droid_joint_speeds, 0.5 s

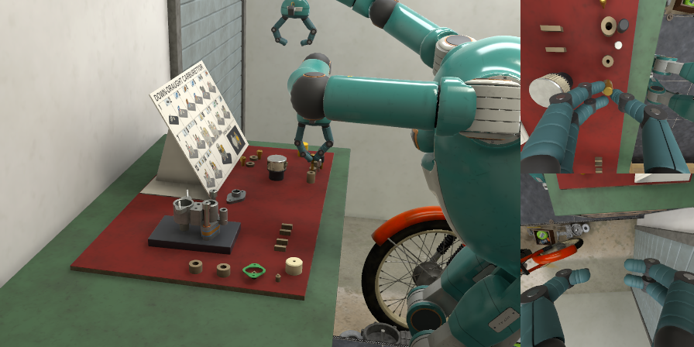R joints 111 85 -60 57 90 -113 -2, 540 -526 297, 1 0 -100, 100 1 1, 42, tips 0 -30 129, 12 29 130, -12 29 130. L joints 113 19 -75 86 -92 89 -91, 425 -124 84, -1 -1 -100, -100 3 1, 4, tips 0 13 145, 12 -11 146, -12 -5 146. Torso joints 393. Base. Camera 303 1259 610, 17 -91 -39, -98 -19 2

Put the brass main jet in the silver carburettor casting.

[0.00, 0.00, 0.00, 0.00, 0.00, 0.00, 0.00, 0.67, 0.000, 0.000, 0.000, 0.000, 0.000, 0.000, 0.000, 0.000, 0.000, 0.17, 0.30, 0.20, 0.08, 0.23, 0.24, -0.09, 1.00, 0.000, 0.000, 0.000, 0.000, 0.000, 0.000, 0.000, 0.002, -0.002, 0.000, 0.000, 0.000, 0.000]
